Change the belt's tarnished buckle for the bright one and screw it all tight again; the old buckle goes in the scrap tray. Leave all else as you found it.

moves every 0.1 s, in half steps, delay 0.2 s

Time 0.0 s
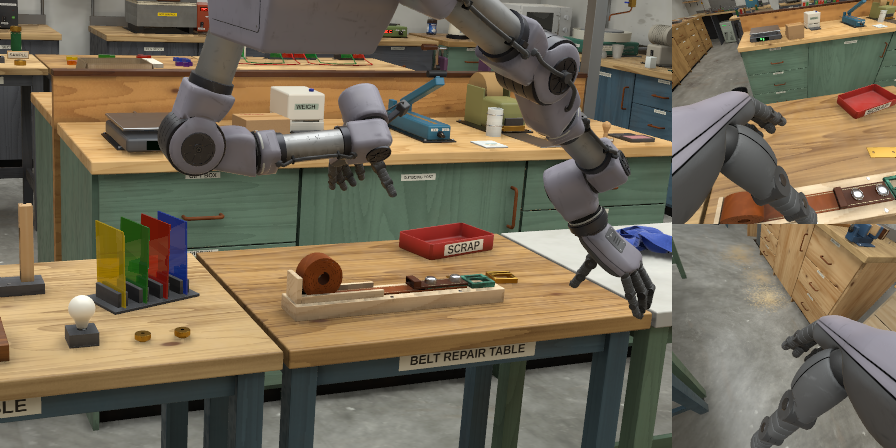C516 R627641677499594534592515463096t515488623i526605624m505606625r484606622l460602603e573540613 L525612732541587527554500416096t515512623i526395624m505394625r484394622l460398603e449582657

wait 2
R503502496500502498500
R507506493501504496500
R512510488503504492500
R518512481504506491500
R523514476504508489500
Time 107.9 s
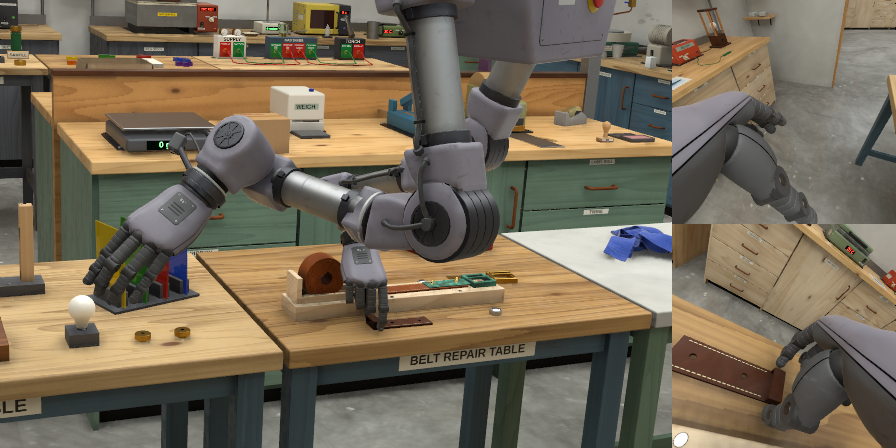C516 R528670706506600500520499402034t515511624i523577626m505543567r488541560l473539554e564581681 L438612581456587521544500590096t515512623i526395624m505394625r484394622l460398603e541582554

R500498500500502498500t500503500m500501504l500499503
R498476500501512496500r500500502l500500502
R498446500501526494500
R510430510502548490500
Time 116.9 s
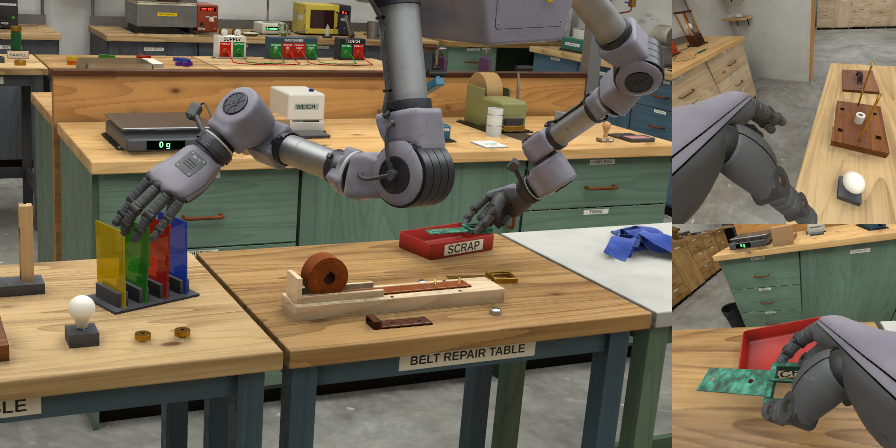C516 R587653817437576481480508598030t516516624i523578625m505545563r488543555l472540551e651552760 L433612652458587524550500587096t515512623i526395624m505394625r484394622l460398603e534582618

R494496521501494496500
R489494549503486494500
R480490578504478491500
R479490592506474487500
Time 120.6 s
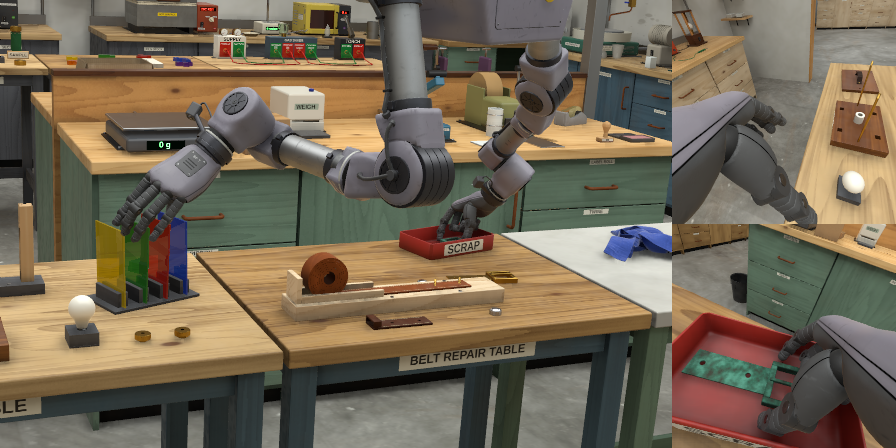C516 R580669847470593481453503588045t516506625i524586626m505544570r489540563l473539556e610568777 L433612652458587524550500587096t515512623i526395624m505394625r484394622l460398603e534582618

R500428500r500500501
R498438500
R496456497
R496476497
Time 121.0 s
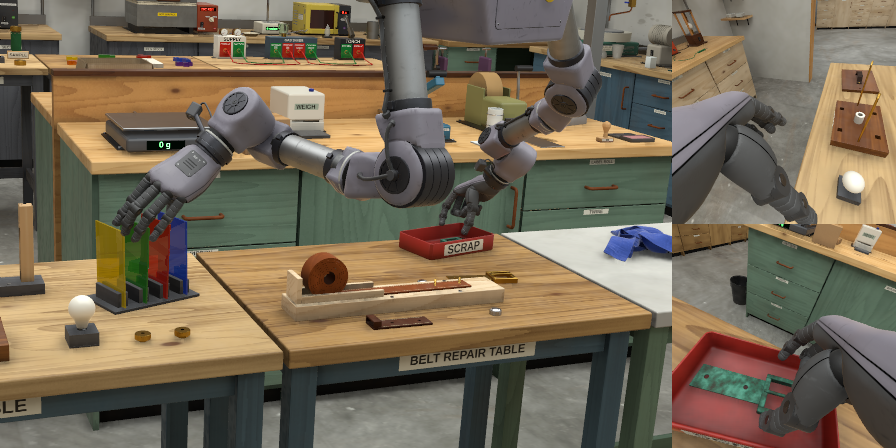C516 R581658847470594481453503588044t515506625i524586626m505543574r489540565l473538559e625566771 L433612652458587524550500587096t515512623i526395624m505394625r484394622l460398603e534582618

hold
hold
hold
B499501499
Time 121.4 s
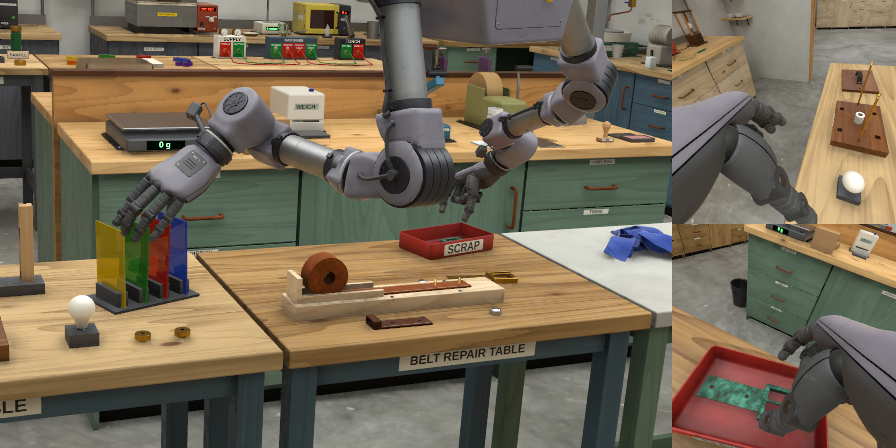C516 R580652847470593481453503588044t515506625i524586626m505544574r489540566l473538559e631563770 L433612652458587524550500587096t515512623i526395624m505394625r484394622l460398603e534582618

B496508493
B491521483
R501502496 B486536470
B482548461
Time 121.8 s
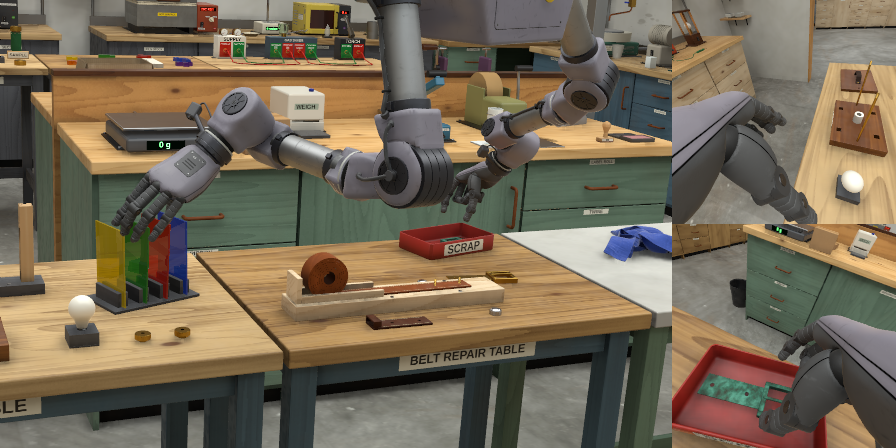C516 R583652843469593482455503589044t515506625i524586626m505544574r489540566l473538559e632563765 L432612652458587525552500586096t515512623i526395624m505394625r484394622l460398603e532582615

B480554456
B479554456
B481549460
B484540466
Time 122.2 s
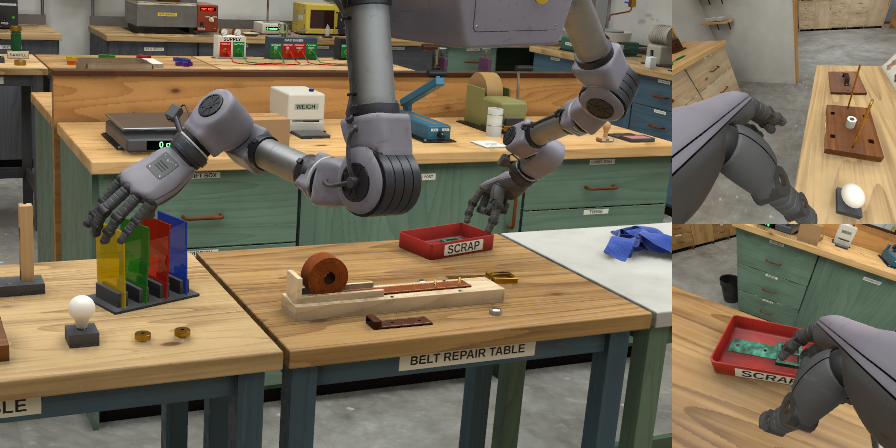C516 R593652821468593484464503593044t515506625i524586626m505544574r489540566l473538559e634563743 L423612646461587529560501580096t515512623i526395624m505394625r484394622l460398603e521582603

B490526478
hold
hold
hold
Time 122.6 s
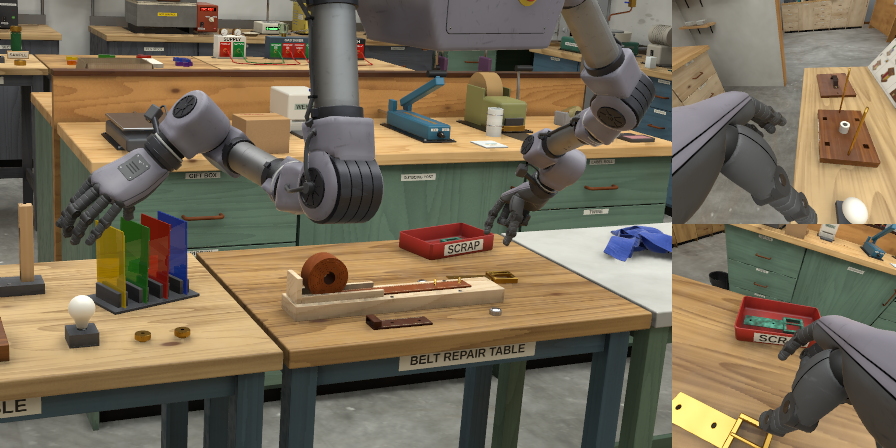C516 R600652803466593488473503596044t515506625i524586626m505544574r489540566l473538559e634563719 L415612643464587532567500574096t515512623i526395624m505394625r484394622l460398603e508582590

hold
R498502498
hold
hold
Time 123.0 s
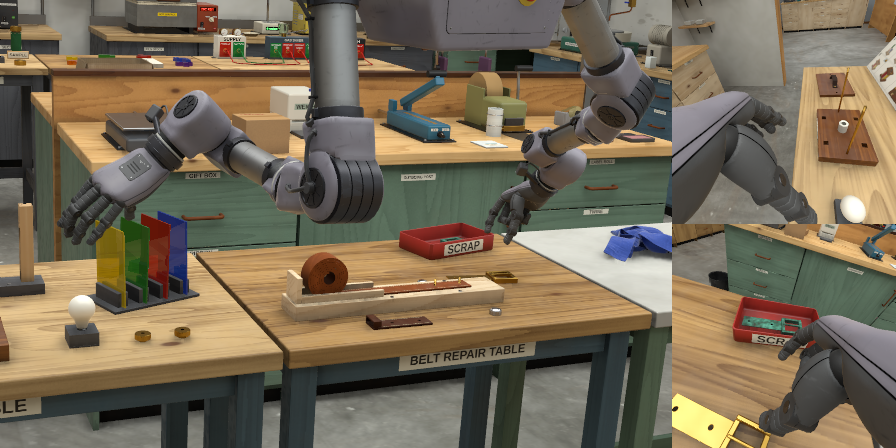C516 R600652804466593487472503596044t515506625i524586626m505544574r489540566l473538559e634563719 L416612643464587532567500575096t515512623i526395624m505394625r484394622l460398603e508582590

R501500496500502502500
R499502471493510515500
R500506445488518530500
R501522429487524540500
R499534429486526542500
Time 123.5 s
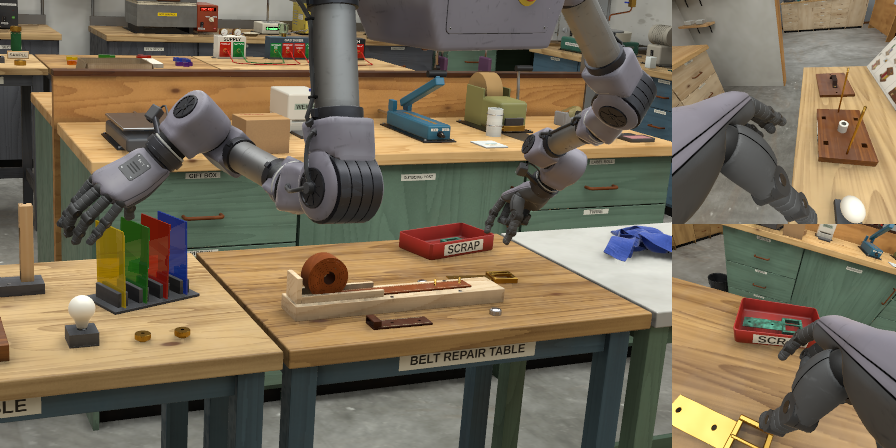C516 R599652802462592487475503597044t515506625i524586626m505544574r489540566l473538559e635563718 L416612644464587532567500575096t515512623i526395624m505394625r484394622l460398603e508582590

R497544451490520533500
R498550477495512517500
R498538498499504508500
R498516502
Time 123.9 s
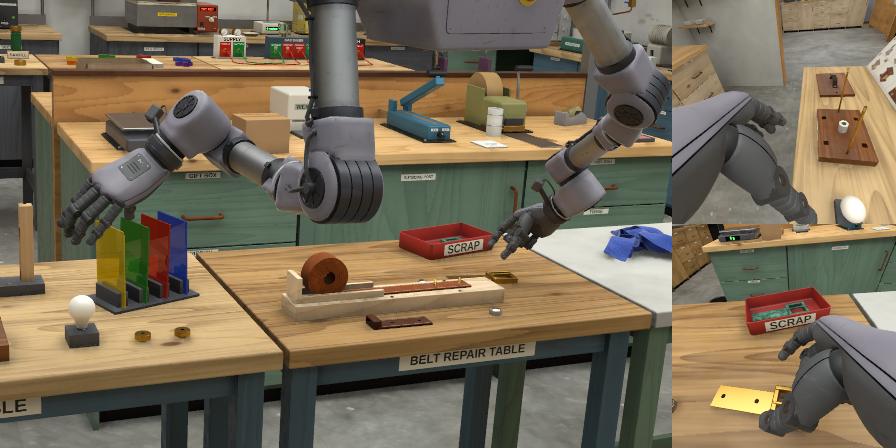C516 R599659788437577488490507599044t515506625i524586626m505544574r489540566l473538559e635564715 L416612643464587532567500575096t515512623i526395624m505394625r484394622l460398603e508582590

hold
R500500500
hold
R500514500
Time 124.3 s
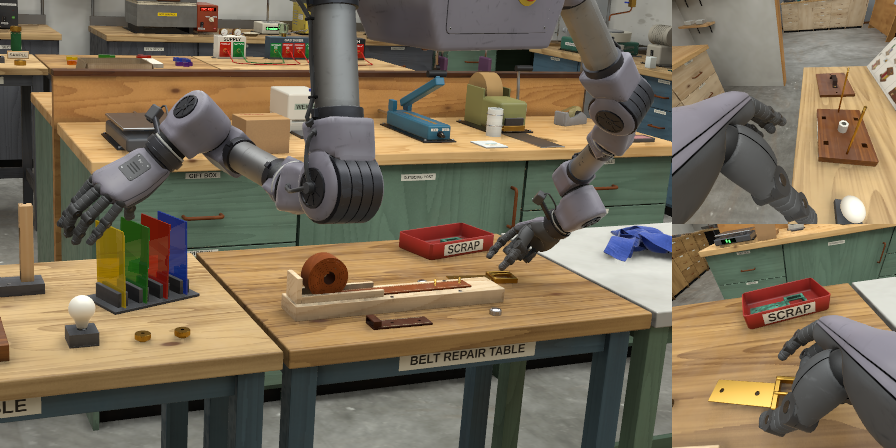C516 R598663788435575488491508599044t515506625i524586626m505544574r489540566l473538559e633565716 L416612643464587532567500575096t515512623i526395624m505394625r484394622l460398603e508582590

R502532500
R500542500
R500540502500500498500
R498526500
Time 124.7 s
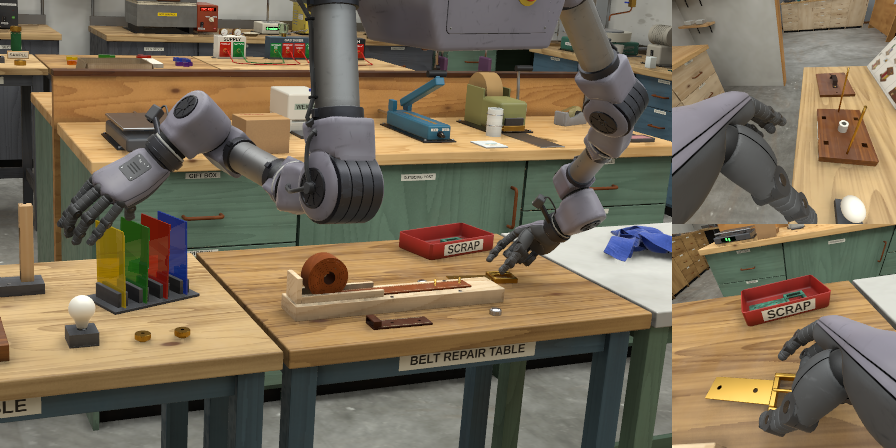C516 R599666788435575488491508599044t515506625i524586626m505544574r489540566l473538559e629567718 L416612643464587532567500575096t515512623i526395624m505394625r484394622l460398603e508582590

hold
hold
R502502498500500500500t500498500i500501500
Rt500502500i500496500
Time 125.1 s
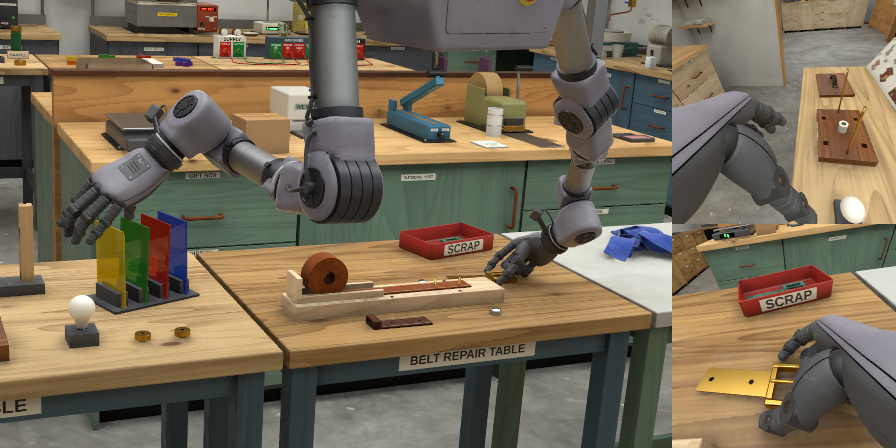C516 R598671788436576488491507599044t515506625i524586626m505544574r489540566l473538559e619569725 L416612643463587532567500575096t515512623i526395624m505394625r484394622l460398603e508582590

Rt500508500i499491500m500500497r500500497l500500498
Rt500513499i499486499
Rt500524497i498476496m500500497r500500497l500500497
R500500500t501535491i497467490m500500497r500500497
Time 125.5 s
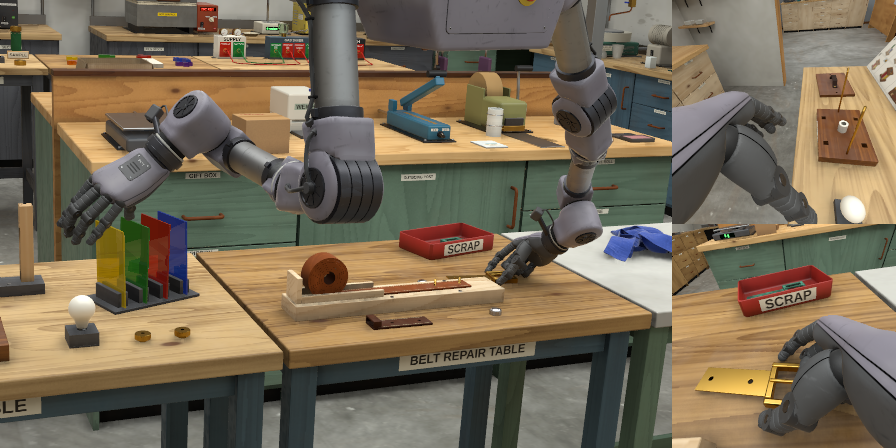C516 R598671788435576489491507599041t516508625i524584626m505544573r489540565l473538559e619569726 L416612643464587532567500575096t515512623i526395624m505394625r484394622l460398603e508582590

R502494500m500500497l500500498
R502480502t502536490i497467489m500500497r500500497l500500498
R502458500m500500497r500501497l500500498
R500436500t507535491i497466489m500500497l500501498
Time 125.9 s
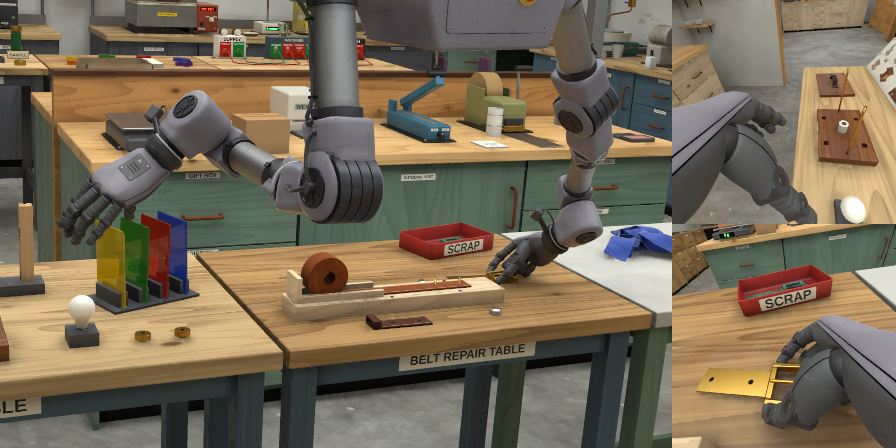C516 R598671788436576488491508599030t514515624i523577625m505544569r489540561l473538556e620569725 L416612643464587532567500575096t515512623i526395624m505394625r484394622l460398603e508582590

R498426500t508535490m500500497r500501497l500501498
R498434500
R496454499t509535490m500501498r500501498l500501498
hold
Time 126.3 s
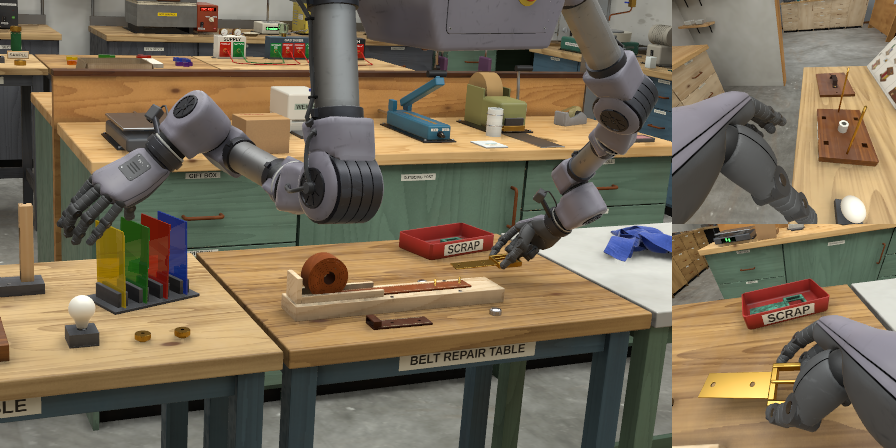C516 R599660788436576488491508599030t512515624i523577625m505544565r488542558l473538553e636564715 L416612643464587532567500575096t515512623i526395624m505394625r484394622l460398603e508582590

hold
R498500502
Ri497465488l500498502
hold
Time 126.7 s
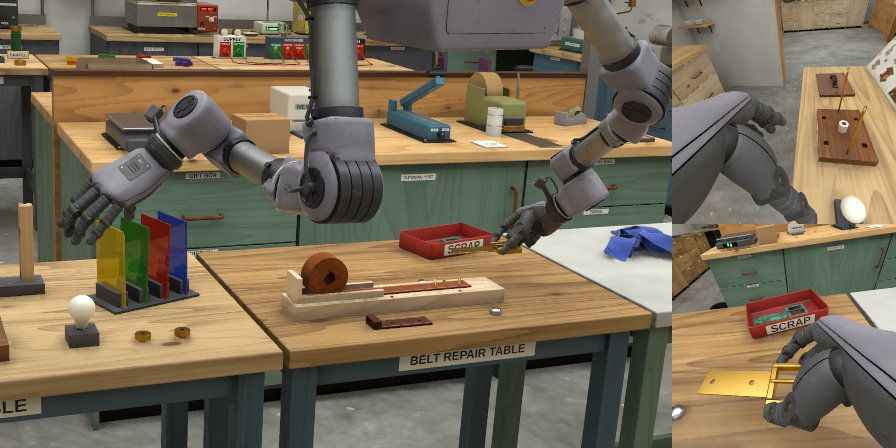C516 R598654788436576488491507599031t514515624i523577625m505545563r488543556l472539551e641560713 L416612643464587532567500575096t515512623i526395624m505394625r484394622l460398603e508582590

Rl501498503
hold
Rl500499501
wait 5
B498500502
B489502513
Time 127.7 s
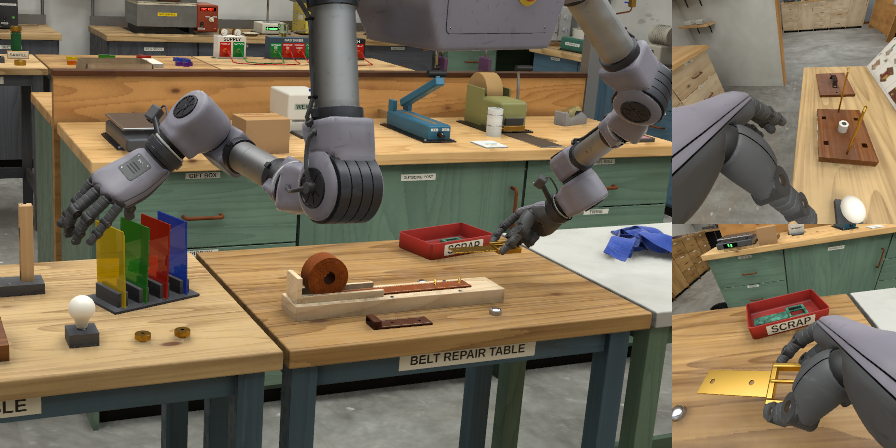C516 R598654788436576488491507599031t514515624i523577625m505545563r488543556l473536554e641560713 L416612643464587532567500575096t515512623i526395624m505394625r484394622l460398603e508582590

B475505531
B460507549
B450509559
B446509564
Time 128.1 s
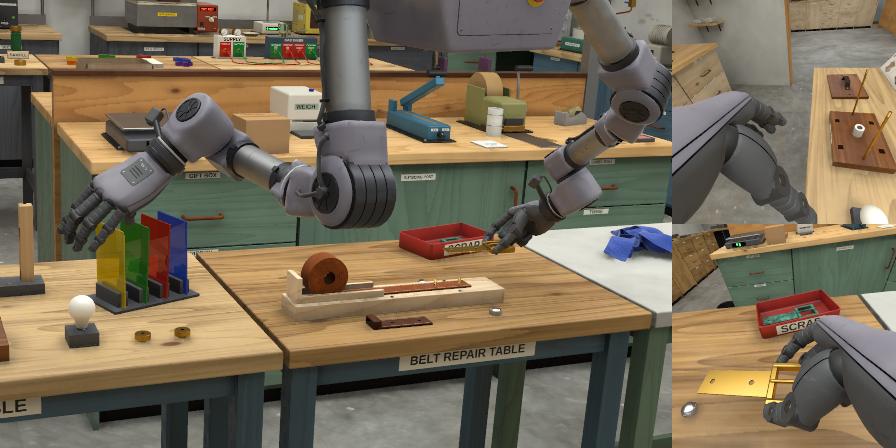C516 R593654785436576485485507599031t514515624i523577625m505545563r488543556l473536554e640560713 L419612630462587530562500578096t515512623i526395624m505394625r484394622l460398603e512582584

B450509560
B459507549
B474505532
hold
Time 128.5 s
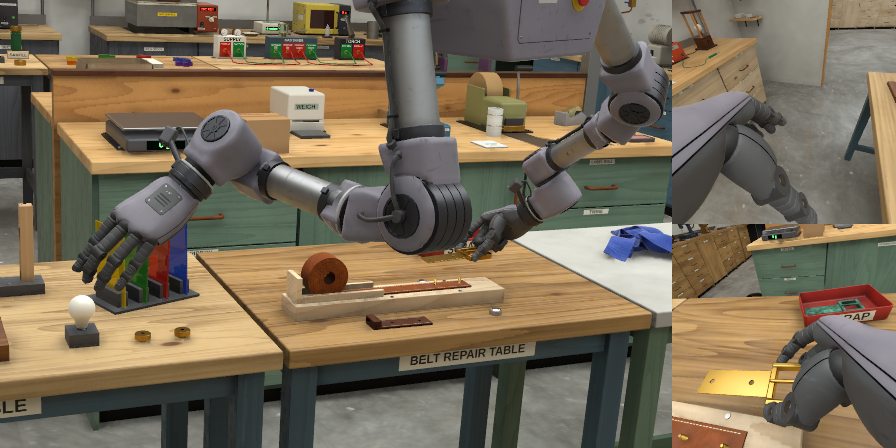C516 R579655772440576474468508595031t514515624i523577625m505545563r488543556l473536554e638560709 L434612589457587523548500588096t515512623i526395624m505394625r484394622l460398603e533582561

hold
hold
hold
hold
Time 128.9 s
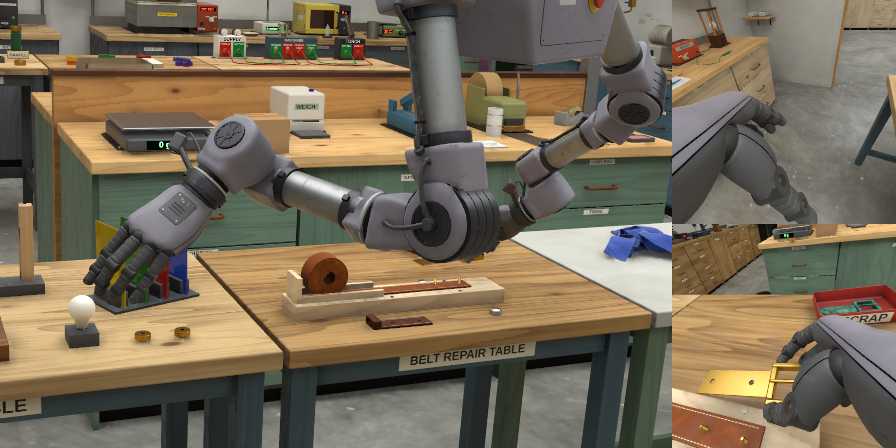C516 R575654770441576472465507593031t514515624i523577625m505545563r488543556l473536554e637560708 L438612582456587522545500590096t515512623i526395624m505394625r484394622l460398603e541582554

hold
R511500474498504502500
R521502449495510503500
R526512444493510503500
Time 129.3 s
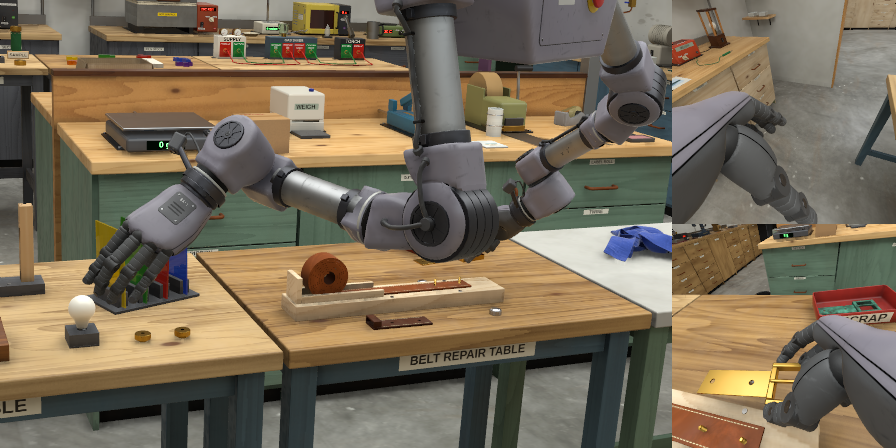C516 R576654770441576472465507593031t514515624i523577625m505545563r488543556l473536554e637560708 L438612582456587522545500590096t515512623i526395624m505394625r484394622l460398603e541582554

R517518462495508503500
R505514483
hold
hold
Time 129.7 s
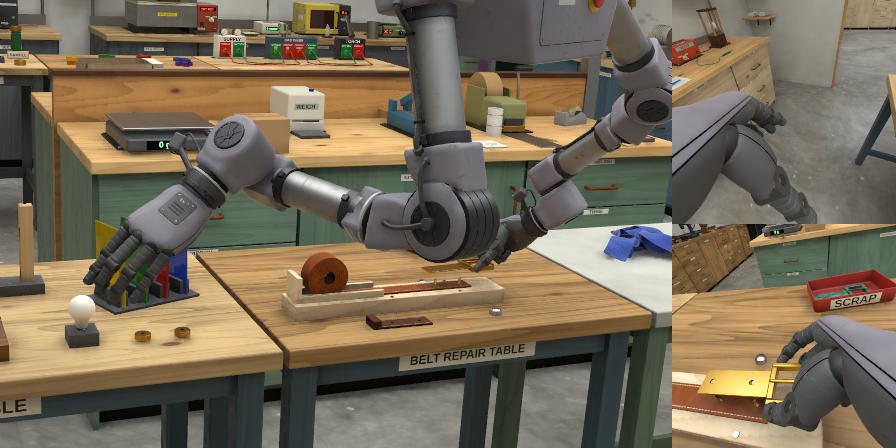C516 R580657760437573473471510595031t514515624i523577625m505545563r488543556l473536554e642558704 L438612582456587521544500590096t515512623i526395624m505394625r484394622l460398603e541582554

hold
hold
R510500488500506500500
R518500479500510500500
R518502481
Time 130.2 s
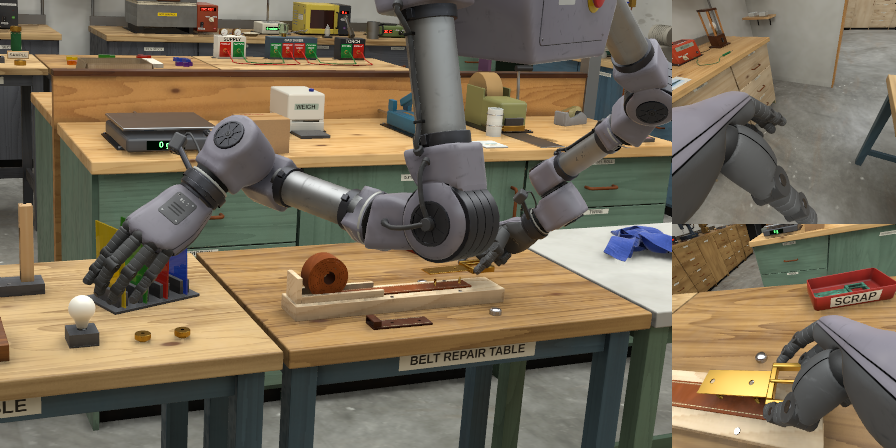C516 R580657760437573474471510595031t514515624i523577625m505545563r488543556l473536554e642558704 L438612582456587521544500590096t515512623i526395624m505394625r484394622l460398603e541582554

hold
R500498502500500502500
R500498500
hold
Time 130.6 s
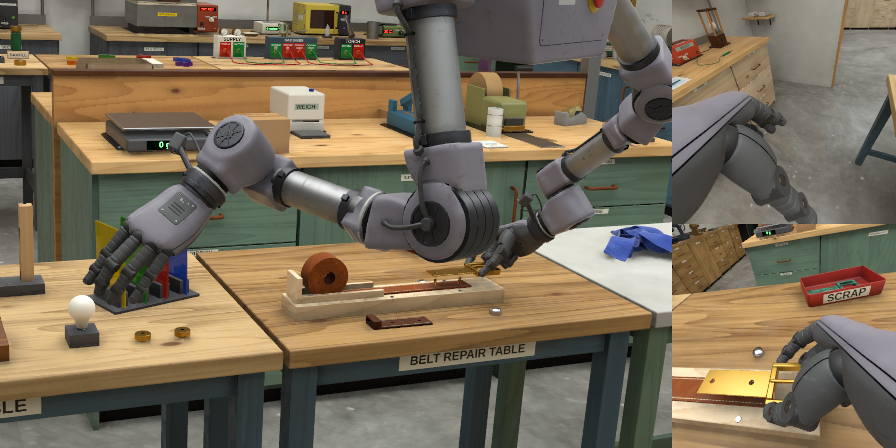C516 R582657757436573476475510596031t514515624i523577625m505545563r488543556l473536554e645557702 L438612582456587522544500590096t515512623i526395624m505394625r484394622l460398603e541582554

R500502500
R500512500498500500500
R500524500
R500530500
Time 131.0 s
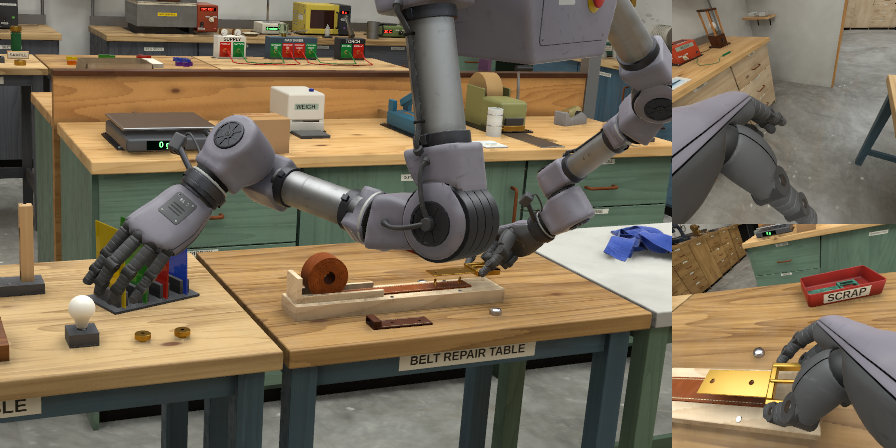C516 R582658757436573476475510596031t514515624i523577625m505545563r488543556l473536554e645557702 L438612582456587521544500590096t515512623i526395624m505394625r484394622l460398603e541582554

R500528500
R500516500
hold
hold
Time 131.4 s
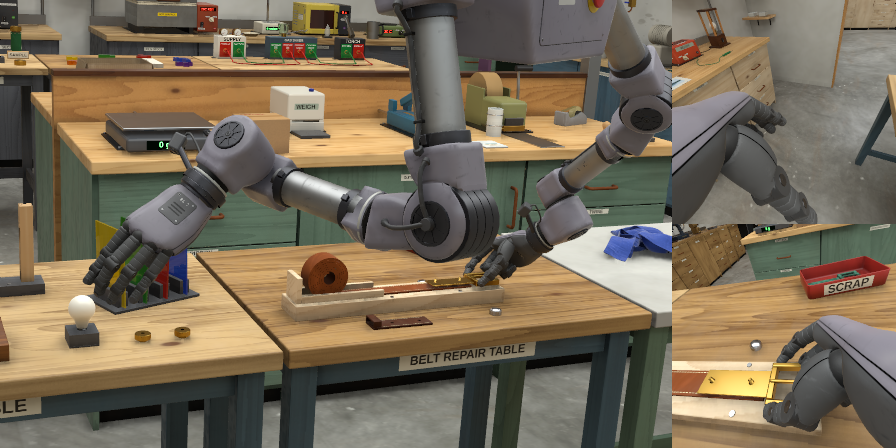C516 R582664757436573475475511596031t514515624i523577625m505545563r488543556l473536554e640562701 L438612582456587521544500590096t515512623i526395624m505394625r484394622l460398603e541582554

hold
R500500500t505527494i498473493
Rt501509499i499491499
Rt500499500i500501500
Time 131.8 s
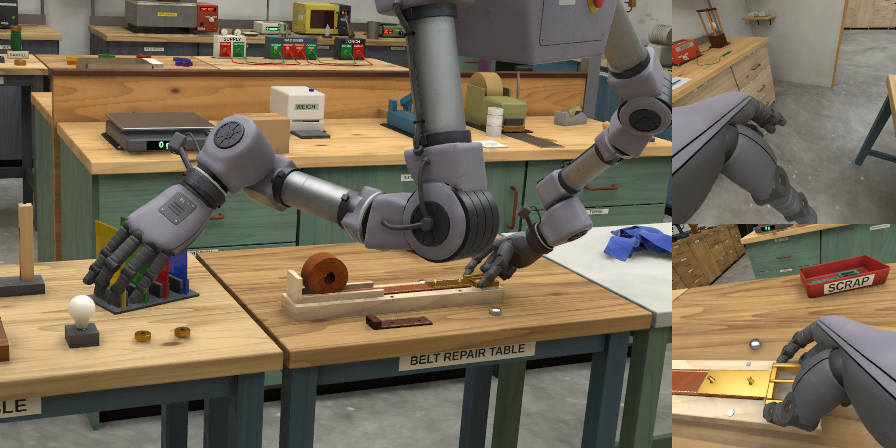C516 R582664757436573475475511596031t514515624i523577625m505545563r488543556l473536554e640562701 L438612582456587521544500590096t515512623i526395624m505394625r484394622l460398603e541582554

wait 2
Rt501500500i500501500
Rt500498500i500502500
Rt501493500i501507500m500499503r500499503l500500502
Rt501492500i501510500m500499507r500498506l500501503
